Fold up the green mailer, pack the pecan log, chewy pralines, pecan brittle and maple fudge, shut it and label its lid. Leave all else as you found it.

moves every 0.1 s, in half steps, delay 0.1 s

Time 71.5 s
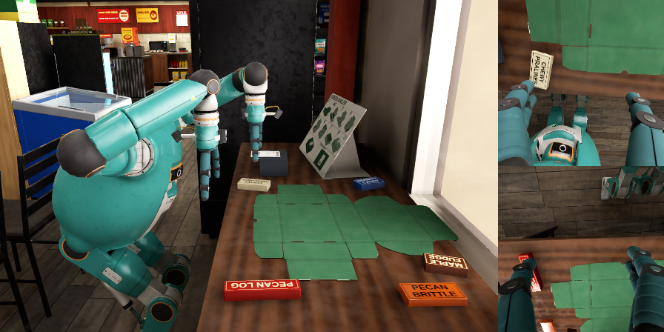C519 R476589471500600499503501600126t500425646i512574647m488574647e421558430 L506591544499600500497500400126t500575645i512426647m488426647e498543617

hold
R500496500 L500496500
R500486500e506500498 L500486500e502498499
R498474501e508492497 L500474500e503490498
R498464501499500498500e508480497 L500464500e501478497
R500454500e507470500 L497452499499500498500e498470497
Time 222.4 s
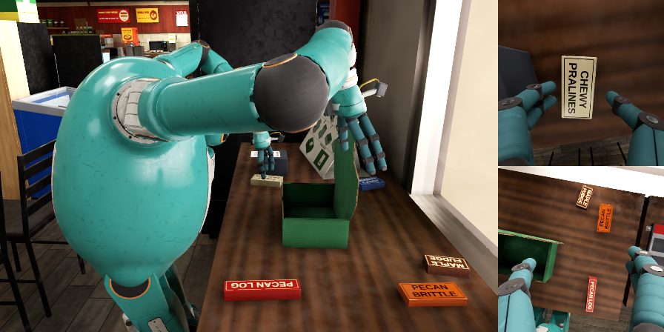C519 R557562441530595506520500402126t500425645i512574646m488574646e515521368 L516622584514599496474500404071t500545646i512456647m488456647e456519616

hold
hold
L500510500
L500520500
L502524499500498500500
L502524499e517506496
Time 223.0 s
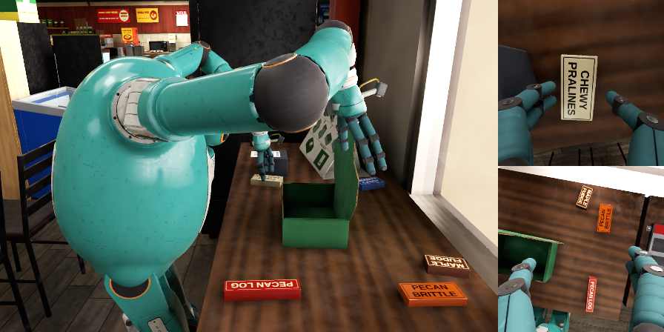C519 R557562441530595506520500402126t500425645i512574646m488574646e515521368 L516624584514599496474500404072t500545646i512456647m488456647e457520616

L500524500
L500520500
L500514500
hold
hold
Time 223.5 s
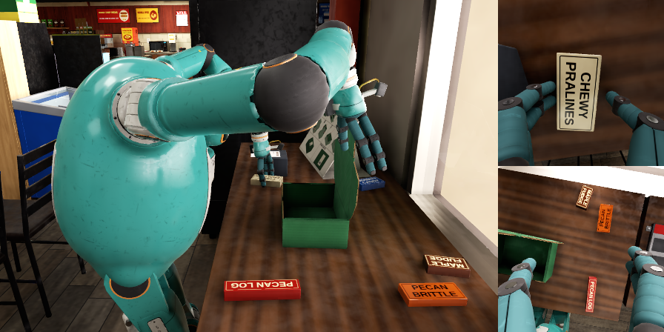C519 R557562441530595506520500402126t500425645i512574646m488574646e515521368 L516630584514599497475500403072t500545646i512456647m488456647e460523616

Lt500496500i500504500m500504500
Lt500495500i500505500m500505500
Lt500495500i500505500m500505500
Lt500495500i500505500m500505500
Lt500495500i500505500m500505500
Lt500495500i500505500m500505500
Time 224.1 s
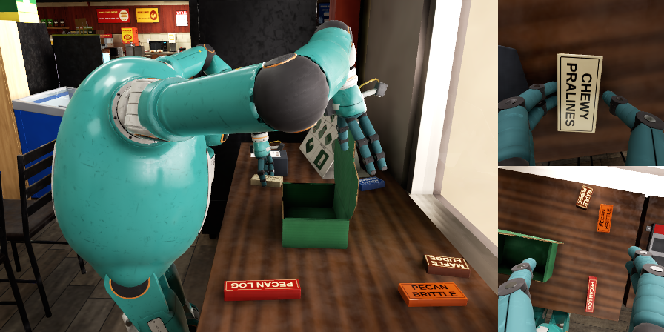C519 R557562441530595506520500402126t500425645i512574646m488574646e515521368 L516630584514599497474500403062t500540646i512461647m488461647e460523616

Lt500495500i500505500m500505500
Lt500495500i500505500m500505500
Lt500499500i500501500m500501500
Lt500496499i500503499m500503499
Lt500492498i500505499m500505499
Lt500490498i500507499m500507499
hold
L501498502t500491498i500508499m500508499
L499498503
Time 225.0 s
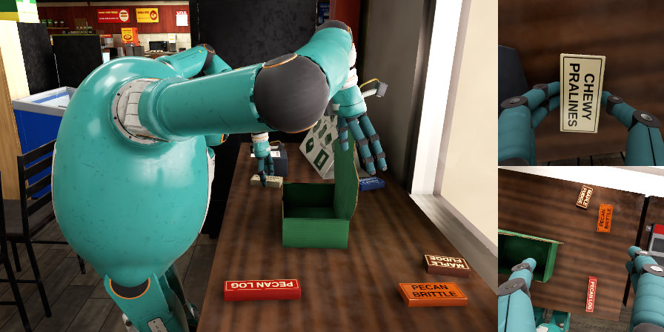C519 R557562441530595506520500402126t500425645i512574646m488574646e515521368 L516630584514599497474500403051t500534645i512466647m488466647e460523616

L501500504
L501500504
hold
L502498503
hold
